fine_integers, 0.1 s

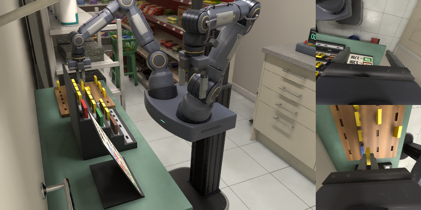R 443 -333 151, 0 0 -100, -99 11 0, 11. L 241 360 331, 0 0 -100, 0 100 0, 110. Base. Camera 788 1098 724, -44 -78 -45, -87 49 0
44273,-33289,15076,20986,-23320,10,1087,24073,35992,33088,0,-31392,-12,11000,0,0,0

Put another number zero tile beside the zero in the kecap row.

42448,-28177,15407,21004,-23322,-61,0,24067,35996,33088,-1,-31400,-11,11000,-9,-17,0
